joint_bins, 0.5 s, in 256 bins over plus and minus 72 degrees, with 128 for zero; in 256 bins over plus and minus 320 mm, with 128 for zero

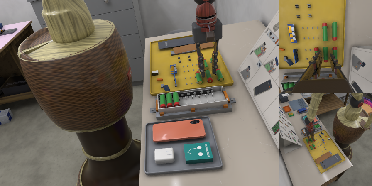R joints 2 23 37 102 0 18 -97, 503 -17 806, 0 0 -100, 100 8 0, 27. Torso joints 257. Camera 435 -822 1314, -20 79 -58, 98 11 -19

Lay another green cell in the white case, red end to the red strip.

128 131 129 127 129 125 126 52 128
